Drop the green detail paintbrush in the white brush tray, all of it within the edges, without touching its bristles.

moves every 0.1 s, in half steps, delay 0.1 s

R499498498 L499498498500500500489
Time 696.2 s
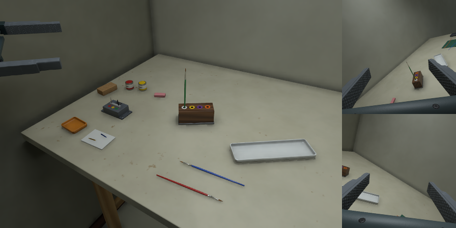C535 R588557311506507600598479495128e558613191 L431545387596507528524531408128e344592305

L514506498498498501500
L535518500495494504480
L565532501490490507500
R501500498 L589544502485488511489
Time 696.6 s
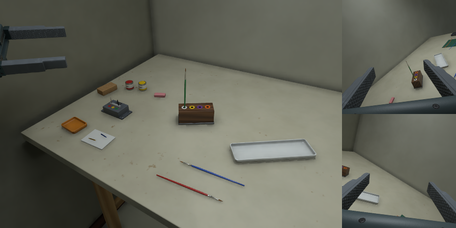C535 R588556311506507600598479495128e558613191 L435547388595509530526529408107e345593305

L602552505481486514500e533506526
L606556505481484514489e547512532
L607558507480482517500e562516538
L605560510478480517489
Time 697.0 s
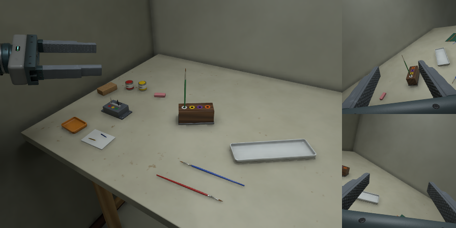C535 R588557311506507600598479495128e558613191 L453557389591521536532521408085e350594309

L604560512478478517500
L603562517476478518489
L602564519474478518500
L599564524471476521489
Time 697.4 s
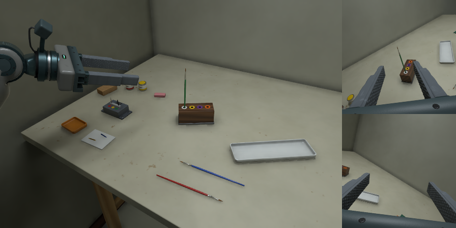C535 R588557311506507600598479495128e558613191 L471568392583536544542512410063e365597316

L592562526471474521500
L577554527473476521490
L559546524476478518500
L542534521482482516500
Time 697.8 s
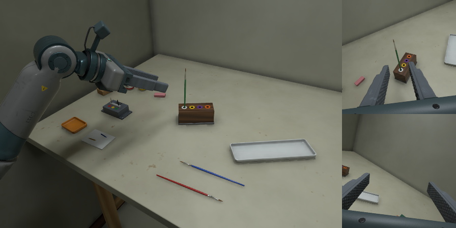C535 R588557311506507600598479495128e558613191 L487580397570553547554503416042e385598324

L525522513488488510500
hold
L502502501
hold
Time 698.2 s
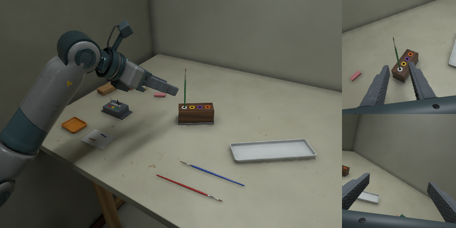C535 R588557311506507600598479495128e558613191 L492583399564560548560500420042e395596328

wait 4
L496496499
hold
hold
hold
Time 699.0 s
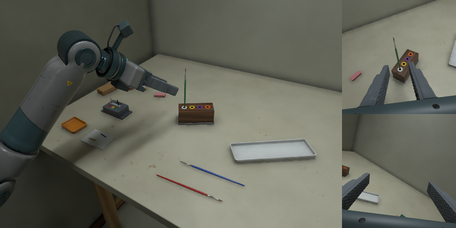C535 R588557311506507600598479495128e558613191 L492583400564560548560500420042e395596328

L516514512498500501500
L533532526
L544544535e544504499
L542544535
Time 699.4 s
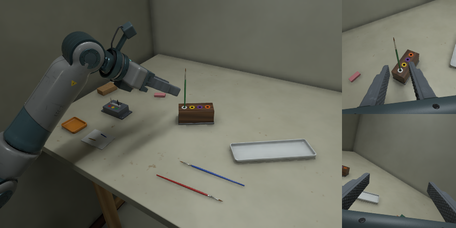C535 R588557311506507600598479495128e558613191 L494586402564561547560500420042e397596328

L536536529
L527526521
L518516511
L510508505
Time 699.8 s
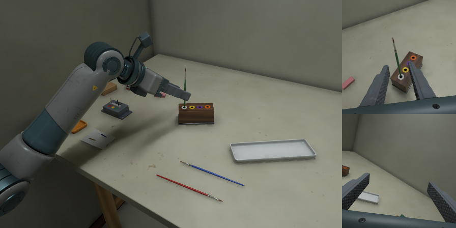C535 R588557311506507600598479495128e558613191 L501593407564561547560500420042e403597328

L503502503
hold
hold
L498498499500500500460
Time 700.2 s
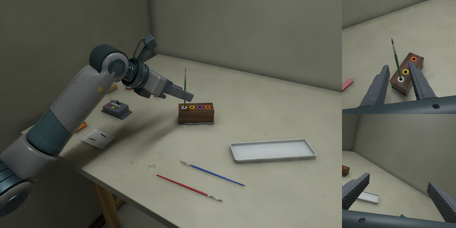C535 R588557311506507600598479495128e558613191 L503594408564561547560500420042e405597328

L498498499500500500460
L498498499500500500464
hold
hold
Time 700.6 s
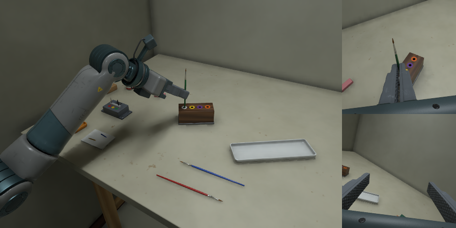C535 R588557311506507600598479495128e558613191 L503594408564561547560500420004e405597328

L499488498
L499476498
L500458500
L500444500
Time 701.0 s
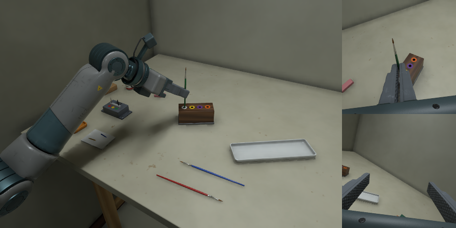C535 R588557311506507600598479495128e558613191 L503593408564561547560500420004e405596329

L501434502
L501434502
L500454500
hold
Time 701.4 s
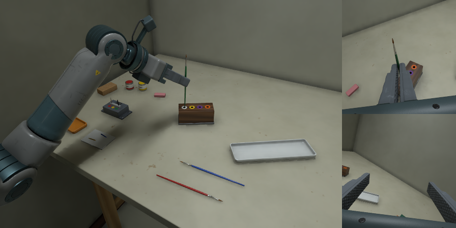C535 R588557311506507600598479495128e558613191 L503582409564561547560500420004e407591333

hold
hold
hold
L508496491493490496500
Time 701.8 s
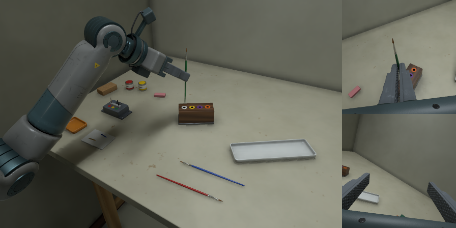C535 R588557311506507600598479495128e558613191 L503580409564561547560500420004e407590334

L520496483483478491500
L536496472468464485500
L547498463458454479500e585508478
L552500459453446477500e572494490
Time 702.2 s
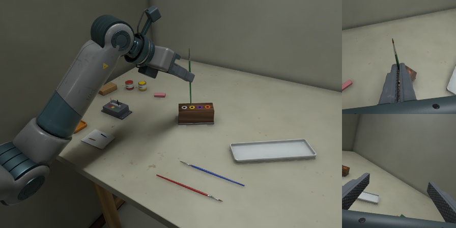C535 R588557311506507600598479495128e558613191 L508580406561563548570486430004e413591333

L554504458453444477500e552480505
L552506459451444477500e537472518
L552508459451444475500e534468521
L550510460451444475500e534466521
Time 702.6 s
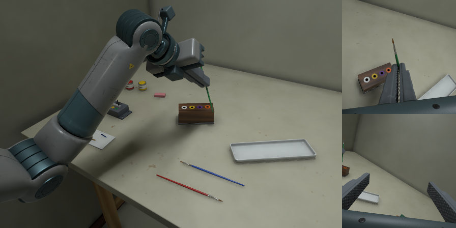C535 R588557311506507600598479495128e558613191 L517581398553569549585459466004e424589332

L550512460451444475500e533464519
L550514460451444475500e532464517
L550516458451444475500e532464517
L552518457451446475500e532466515
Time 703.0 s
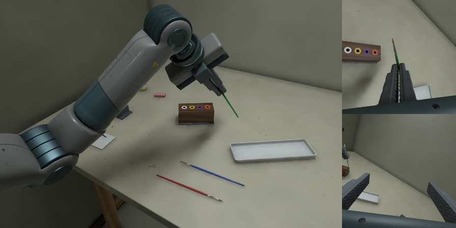C535 R588557311506507600598479495128e558613191 L527583392548576545581443511004e430583336

L552520457451446475500e529466514
L550522460451444475500e529468512
L550524460451444475500e526470511
L552528459450444473500e533484498
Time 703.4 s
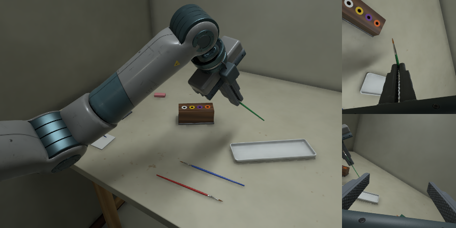C535 R588557311506507600598479495128e558613191 L537587384545581537561442554004e435577338

L554530458450444473500e545504478
L556538456451444475500
L557544453451444475500
L556552456456448478500
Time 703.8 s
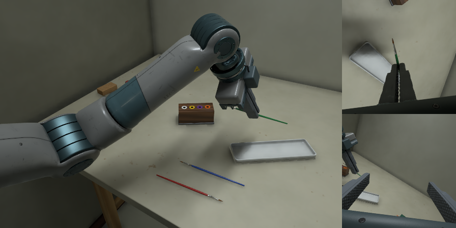C535 R588557311506507600598479495128e558613191 L547594377546584528528456586004e443577335

L552558457463454480500
L541560464473468485500
L534556473483480491500
L520544483492490494500
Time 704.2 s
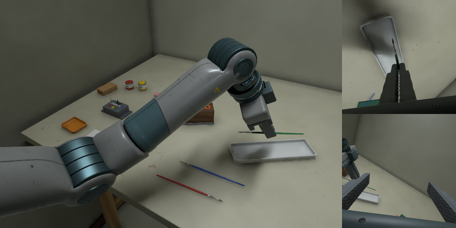C535 R588557311506507600598479495128e558613191 L556605370549584521500475597004e452583325

L512530490
L502518493
hold
hold
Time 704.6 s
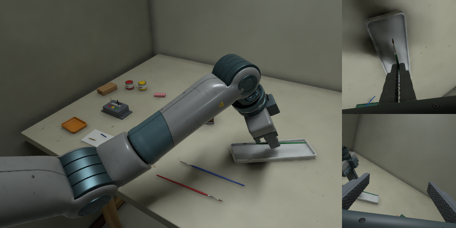C535 R588557311506507600598479495128e558613191 L558610368550584521497478597004e453586321

hold
L496506501500500506500
L496514501500498508500
L496516501500498508500
L498514499
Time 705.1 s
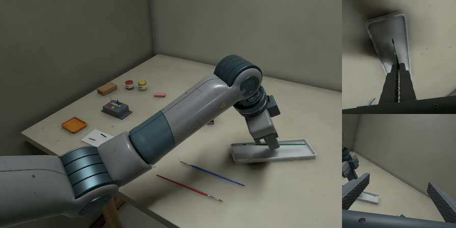C535 R588557311506507600598479495128e558613191 L558612368548585521497477597004e453585321

L498508499
L498504499500500500511
hold
hold
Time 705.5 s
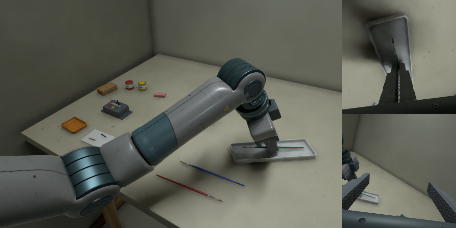C535 R588557311506507600598479495128e558613191 L558614368546586521497477597011e454585321

hold
L498496499
L498486499
L496472499
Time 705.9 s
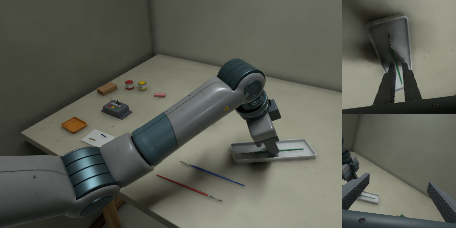C535 R588557311506507600598479495128e558613191 L558614368546586521497477597015e454585321

L490444495
L481420491500500500523
L473398487
L471390488500500500539
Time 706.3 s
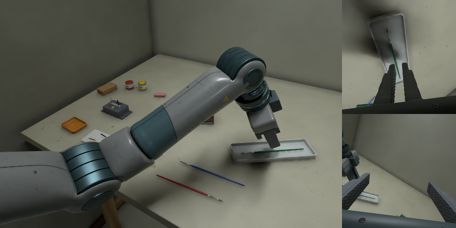C535 R588557311506507600598479495128e558613191 L557606368546586522497477597025e454583323

L476400489
L481424491
L488454493
L493478496
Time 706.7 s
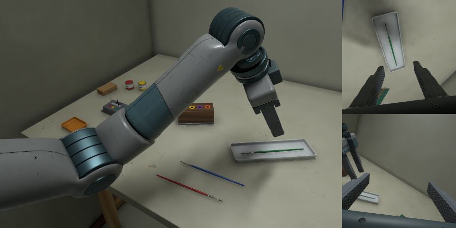C535 R588557311506507600598479495128e558613191 L553589366546586522497477597064e455578327

hold
hold
hold
hold
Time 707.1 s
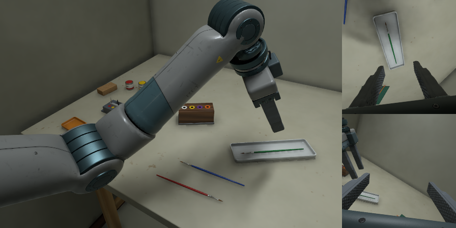C535 R588557311506507600598479495128e558613191 L552586366546586522497477597064e455577327

hold
hold
hold
hold
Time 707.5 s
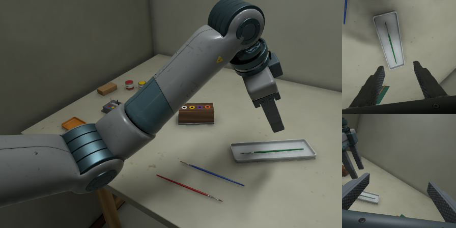C535 R588557311506507600598479495128e558613191 L552586366546586521497477597064e455577327

hold
hold
hold
hold
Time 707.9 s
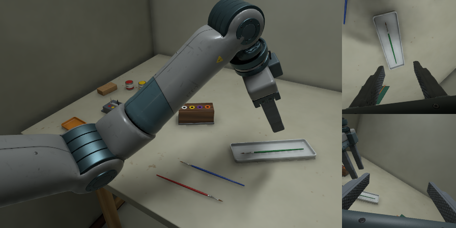C535 R588557311506507600598479495128e558613191 L552586366546586522497477597064e455577327

done
